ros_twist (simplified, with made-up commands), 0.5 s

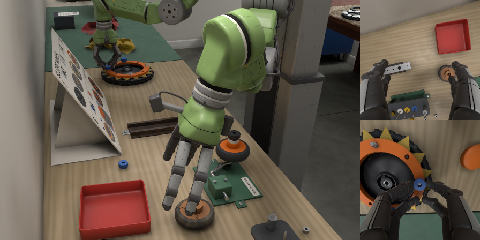R 399 -481 873, -1 0 -100, 100 -2 -1, 21, tips 18 -18 147, 18 18 146, -18 10 144, -18 -8 143. L 399 527 1030, 32 -1 -95, -26 -96 -8, 126, tips 18 74 147, 18 -74 147, -18 -74 147, -18 74 147. Base. Camera 556 1039 1438, -26 -84 -48, -96 29 1

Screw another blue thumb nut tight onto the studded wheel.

right_twist: {linear: {x: -0.027, y: 0.017, z: 0.000}, angular: {x: 0.00, y: -0.01, z: -1.89}}
right_gripper: {position: 0.005}
right_thumb: {thumb_x: 0.000, thumb_y: 0.007, thumb_z: -0.003}
right_index: {index_x: 0.000, index_y: -0.014, index_z: -0.007}
right_middle: {middle_x: 0.000, middle_y: -0.022, middle_z: -0.009}
right_ring: {ring_x: 0.000, ring_y: 0.021, ring_z: -0.010}
left_twist: {linear: {x: 0.000, y: 0.000, z: 0.000}, angular: {x: 0.00, y: 0.00, z: 0.00}}
left_gripper: {position: 0.126}
left_thumb: {thumb_x: 0.000, thumb_y: 0.000, thumb_z: 0.000}
left_index: {index_x: 0.000, index_y: 0.000, index_z: 0.000}
left_middle: {middle_x: 0.000, middle_y: 0.000, middle_z: 0.000}
left_ring: {ring_x: 0.000, ring_y: 0.000, ring_z: 0.000}
cmd_vel: {linear: {x: 0.000, y: 0.000}, angular: {z: 0.000}}
